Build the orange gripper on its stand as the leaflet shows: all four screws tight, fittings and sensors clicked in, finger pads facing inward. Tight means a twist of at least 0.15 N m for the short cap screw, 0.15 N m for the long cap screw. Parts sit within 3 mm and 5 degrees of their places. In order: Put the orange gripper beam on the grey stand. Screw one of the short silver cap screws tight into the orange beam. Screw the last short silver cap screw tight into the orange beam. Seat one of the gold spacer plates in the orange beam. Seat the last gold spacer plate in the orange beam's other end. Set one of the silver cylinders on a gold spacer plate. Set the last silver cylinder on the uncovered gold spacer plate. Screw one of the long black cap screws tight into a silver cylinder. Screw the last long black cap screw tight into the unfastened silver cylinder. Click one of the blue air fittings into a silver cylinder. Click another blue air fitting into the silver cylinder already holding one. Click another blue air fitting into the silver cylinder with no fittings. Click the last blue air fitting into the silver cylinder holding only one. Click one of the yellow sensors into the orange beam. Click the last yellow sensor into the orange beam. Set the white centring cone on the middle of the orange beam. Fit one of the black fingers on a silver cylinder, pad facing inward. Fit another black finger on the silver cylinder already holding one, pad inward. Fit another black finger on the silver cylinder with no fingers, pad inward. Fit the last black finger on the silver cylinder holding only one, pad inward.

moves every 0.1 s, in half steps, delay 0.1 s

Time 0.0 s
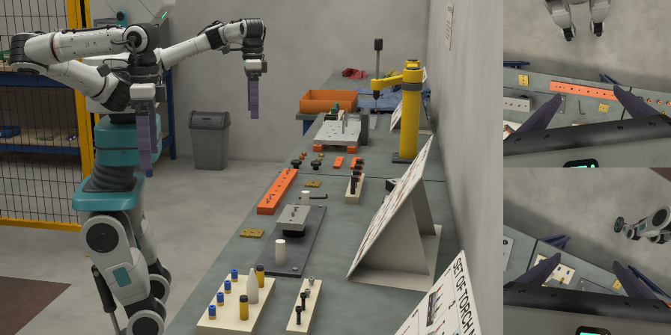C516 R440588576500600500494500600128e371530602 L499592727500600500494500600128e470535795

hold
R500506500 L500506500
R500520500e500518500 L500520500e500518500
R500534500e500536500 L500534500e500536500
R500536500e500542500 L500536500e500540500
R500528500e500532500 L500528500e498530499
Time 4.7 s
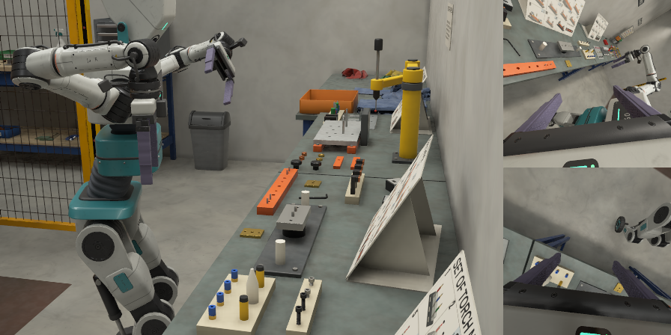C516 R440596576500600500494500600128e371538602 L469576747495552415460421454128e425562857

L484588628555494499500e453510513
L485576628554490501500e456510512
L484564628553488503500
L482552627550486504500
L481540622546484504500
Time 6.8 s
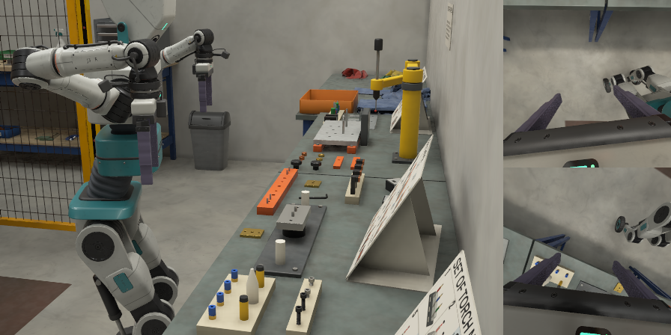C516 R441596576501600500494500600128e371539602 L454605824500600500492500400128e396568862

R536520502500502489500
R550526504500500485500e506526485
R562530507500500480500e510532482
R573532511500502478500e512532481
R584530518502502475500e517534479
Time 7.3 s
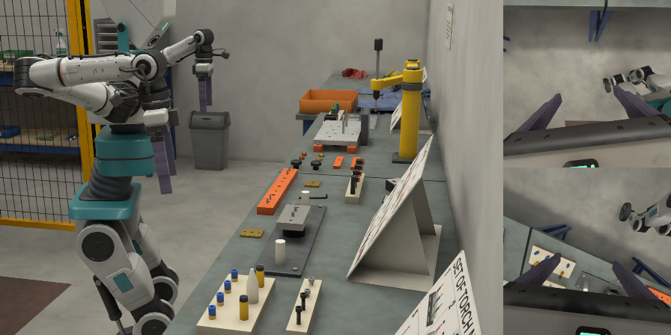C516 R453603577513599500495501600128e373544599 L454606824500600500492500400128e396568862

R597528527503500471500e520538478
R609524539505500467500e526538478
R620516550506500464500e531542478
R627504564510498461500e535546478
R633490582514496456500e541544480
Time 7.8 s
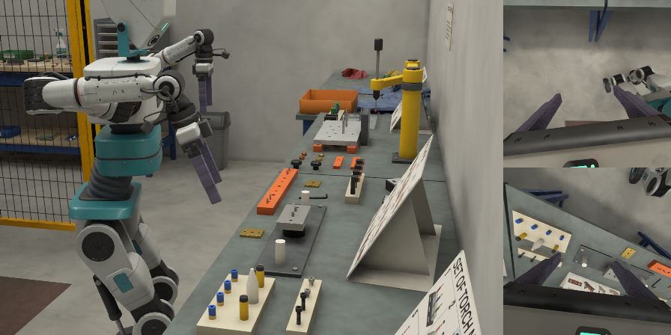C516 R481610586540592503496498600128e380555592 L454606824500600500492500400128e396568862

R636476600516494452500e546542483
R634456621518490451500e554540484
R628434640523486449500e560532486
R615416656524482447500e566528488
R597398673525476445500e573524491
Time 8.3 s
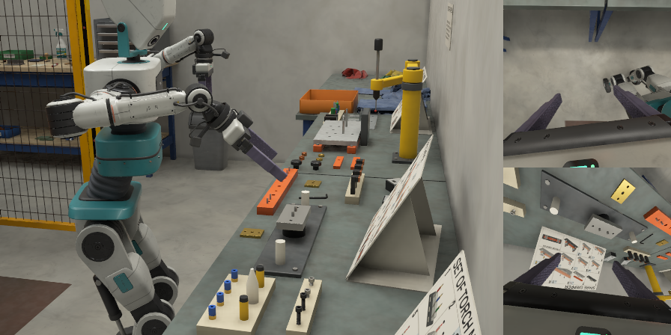C516 R518601616573564521484485598128e395566587 L454605824500600500492500400128e396568862

R574380685524470443500e581516497
R550370692521464439500
R522372691511458437500
R498390675498458436500e584500516 Le498500499
R483416649489460437500
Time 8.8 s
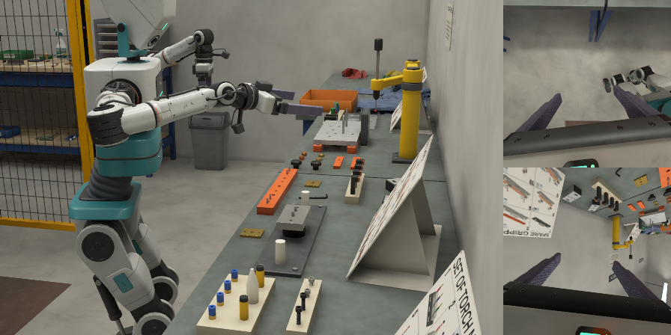C516 R536568666583514555447487584128e419570588 L454605824500600500492500400128e396568862

R474438626484464439500
R471462607479470441500
R464474598475472440500e557514524 Le499500502
R455486596474472437500e556520528
R445498594474470437500e553516529
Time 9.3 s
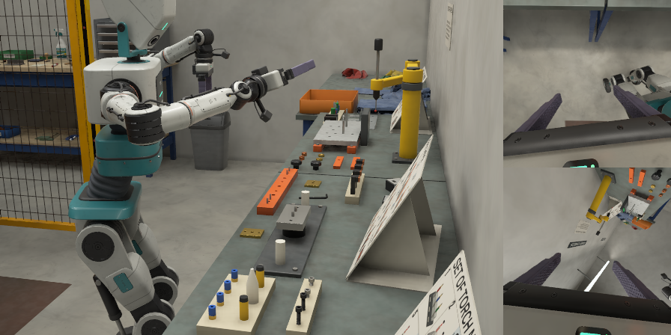C516 R529553701558484580429538560128e438571594 L454605824500600500492500400128e396568862

R436504590473468435500e550510530
R424514589472466432500e551508534
R413526585471462429500e548508535
R406538575470460427500
R404554564468458426500
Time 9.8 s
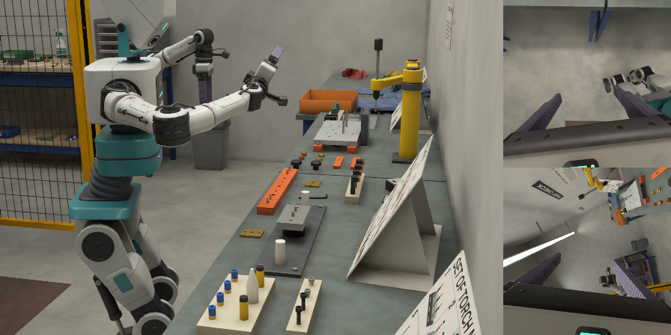C516 R509555727516483597458588523128e452574602 L454605824500600500492500400128e396568862

R406568549465454427500
R413582533460452429500e541476537
R427594513458452430500
R445600492456454434500 L500498500
R466600473455456438500
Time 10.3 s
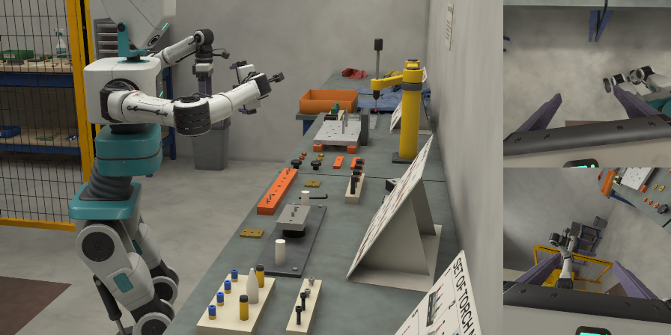C516 R485576738472522593526595485128e463569612 L454606824500600500492500400128e396568862

R487594458453458441500
R505584446451460447500
R522570438451466451500
R533556431453470457500
R540542430455474462500
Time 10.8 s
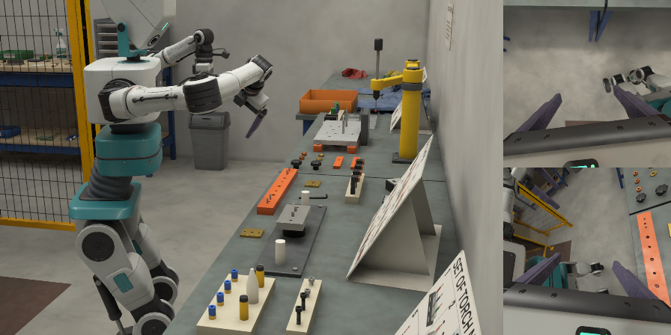C516 R483600726469575558579555471128e468557621 L454605824500600500492500400128e396568862

R546528432457478467500
R546516437460482470500e506476522
R542506442465486475500
R539498449470488479500
R534494456475490483500
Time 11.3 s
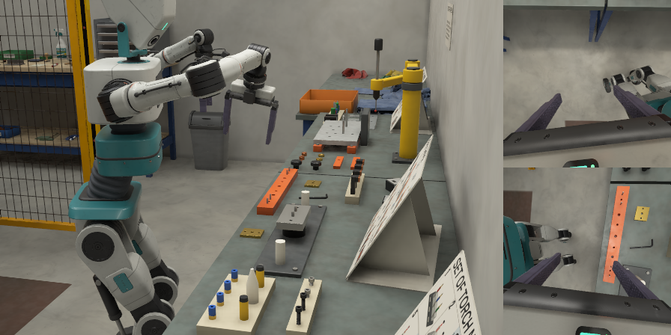C516 R495607707488597519595516475128e470549627 L454605824500600500492500400128e396568862

R525492465479494487500
R520492474483496489500
R513496484490498494500
R505498493494500498500
R501500498498500499500
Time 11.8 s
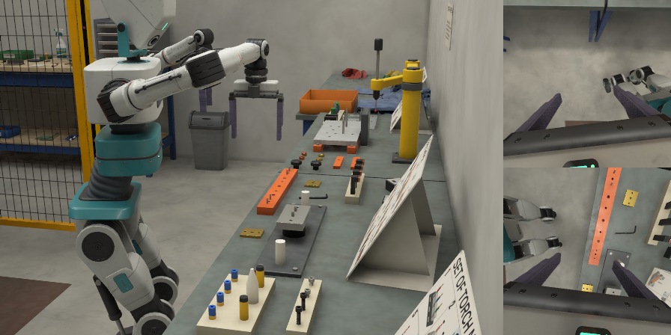C516 R501605699499600501598501479128e470544630 L454605824500600500492500400128e396568862

R500500500
hold
hold
R506514511500500500460
R516530524500500500460
R523548538500502500460
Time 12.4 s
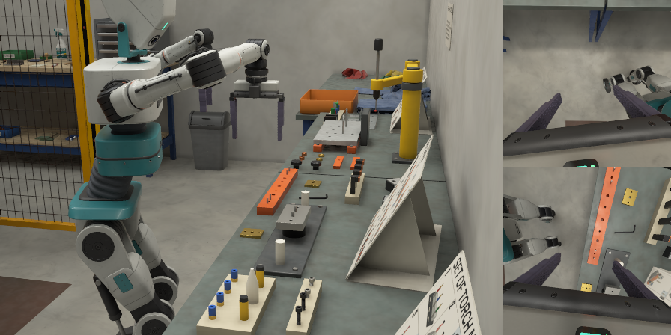C516 R502607699500600500598500479128e470544631 L454605824500600500492500400128e396568862

R529562549
R533570555501502498460
R536574558501502498476
R538576559501502498500
R538576559501504498500
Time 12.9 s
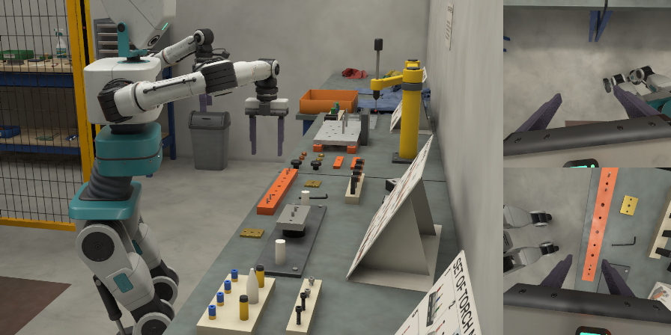C516 R510624712499600499597501478072e478552645 L454605824500600500492500400128e396568862

R535574556
R529572549
R520558530
R510540513502502496500
R505524504
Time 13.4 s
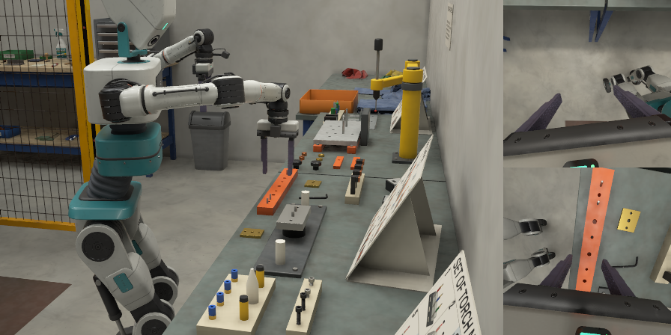C516 R519643726499600499597501476072e482564662 L454605824500600500492500400128e396568862

R501514503
R500506500
R500504500
hold
hold
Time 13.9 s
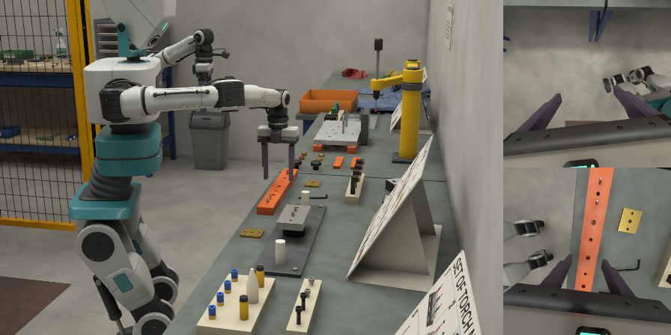C516 R519647726501600500597499475072e482566662 L454605824500600500492500400128e396568862

hold
R502518501
R504538502
R502544501
R503536499
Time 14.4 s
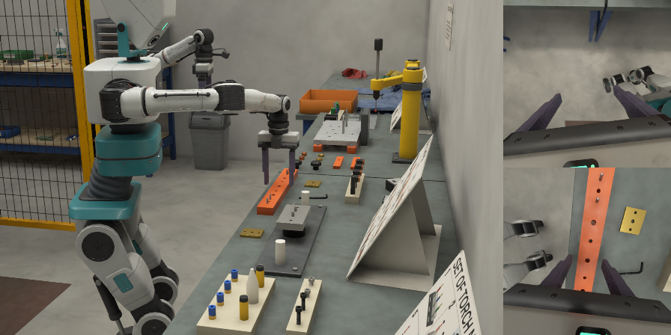C516 R520653727501600500597499475072e483568663 L454605824500600500492500400128e396568862

R500526500502500501500
R499514502
R500508500500500500500
hold
hold
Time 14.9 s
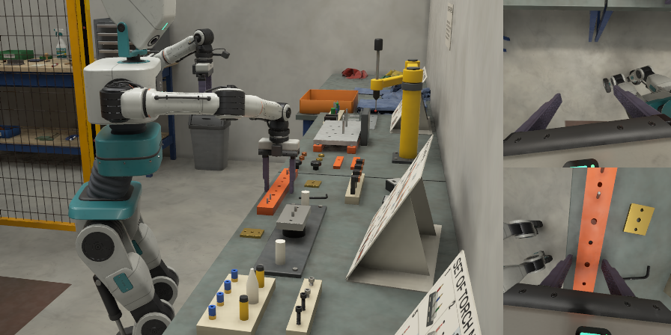C516 R520658727500600500597500475072e483572664 L454605824500600500492500400128e396568862

hold
R500500500500500500460
R500500500500500500460
R500500500500500500460
hold
R500500500500500500460
R500500500500500500490
R500500500500500500490
R500500500500500500490
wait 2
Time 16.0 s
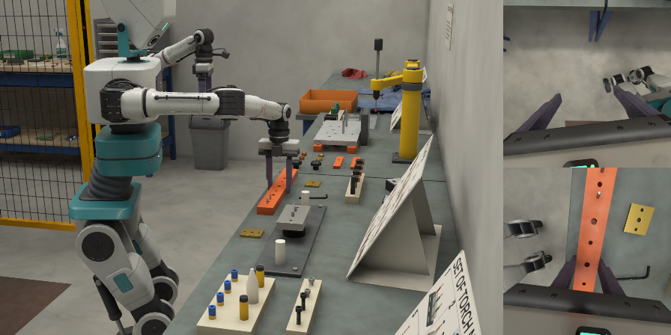C516 R520658727500600500597500475050e483572664 L454605824500600500492500400128e396568862

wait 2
R501482498
R501462492
R504442469
R504428443
R505438420
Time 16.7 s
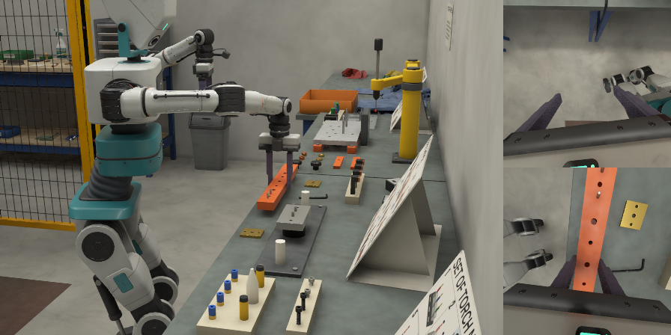C516 R520651722500600500597500475050e482569660 L454605824500600500492500400128e396568862

R505452409e485468422 L498500499
R505462405e481476425
R505462405e475480425
R506464403e473480430
R506464403e469484433
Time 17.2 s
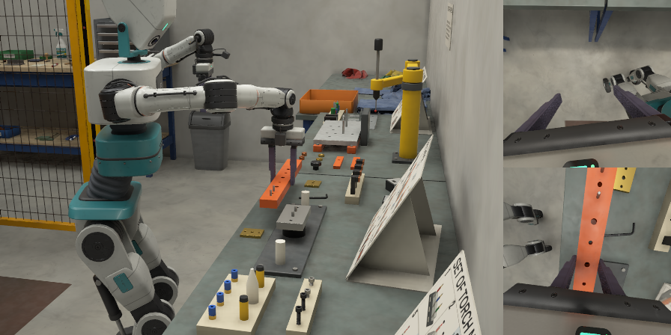C516 R521641696500600501597500476050e478562638 L454605824500600500492500400128e396568862

R505464405e469486439
R503464406e467490443
R505464405498500499500e464488446
R505464405e464492450
R505464405e463492454
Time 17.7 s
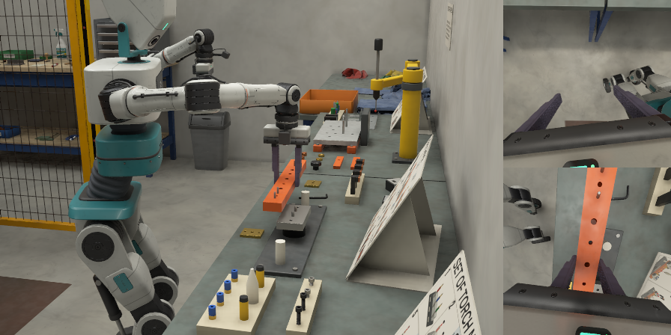C516 R523634669500600501597500476050e468559620 L454605824500600500492500400128e396568862

R505464405e465492459
R505466405e467494465
R505468405e469492470
R504478408e472498473
R502490418e477504477
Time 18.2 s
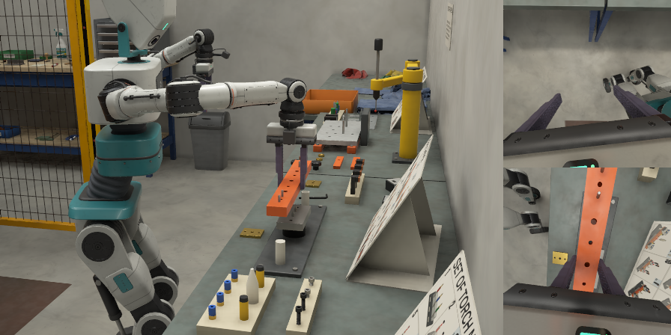C516 R525627642500600501597500476050e458558609 L454605824500600500492500400128e396568862

R503506447e485510485
R501514477e496510494
R500512496e500502500
R499502502500500500500e503496503
R498496504
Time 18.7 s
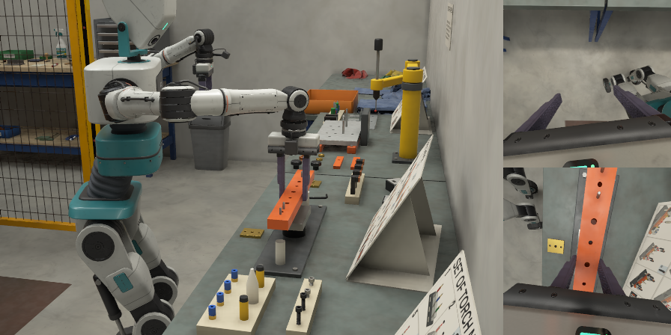C516 R525632631500600500597500476050e454561605 L454606824500600500492500400128e396568862

hold
R499492502
hold
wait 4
R497488503
hold
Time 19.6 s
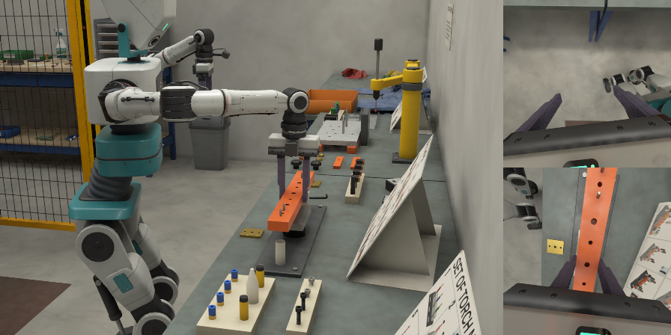C516 R525632632500600500597500476050e455561605 L454605824500600500492500400128e396568862

hold
hold
R501496503
R501502503
R501504503
R500504500
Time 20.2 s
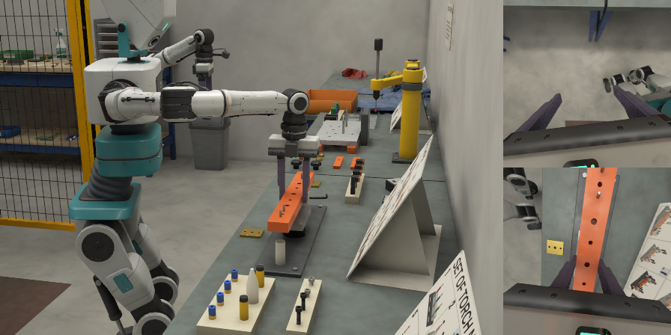C516 R525633632500600501597500476050e455561605 L454605824500600500492500400128e396568862

R499504502
R497504501
R497506501
R498508499
R497510501
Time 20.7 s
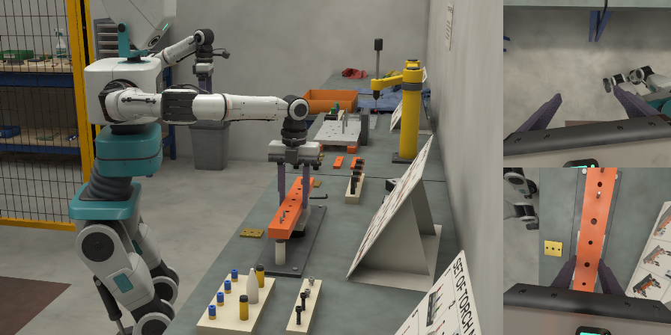C516 R525637632500600500597500476050e455563605 L454605824500600500492500400128e396568862

R497510503
R497502503
hold
hold
hold
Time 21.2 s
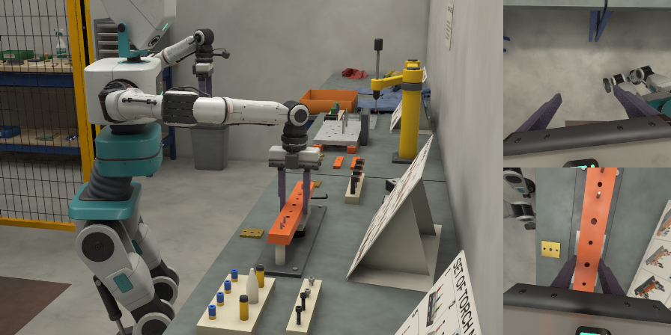C516 R526641632500600500597500476050e456564606 L454605824500600500492500400128e396568862

R497500503500500500517
hold
hold
R496502498
hold
hold
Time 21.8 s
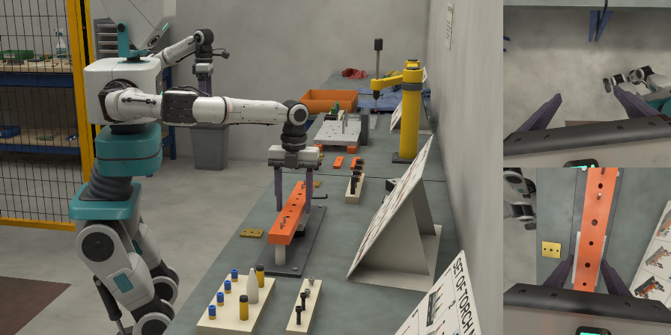C516 R525640632500600500597500476067e455564606 L454605824500600500492500400128e396568862

hold
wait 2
R501502498
R501504498
hold
hold
